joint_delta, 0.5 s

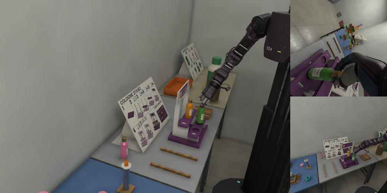R joints -12 41 -30 120 4 -47 -4, 363 -172 189, 32 -30 -90, 70 72 1, 17, tips 13 24 104, 20 52 105, 5 55 105, -9 36 47, -18 35 43. Torso joints 909. Base. Camera 1143 901 816, -33 -84 -42, -94 35 4

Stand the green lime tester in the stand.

R500494495479491521495485t501507498i499494498m500497499r500500500l500500500 B500500500
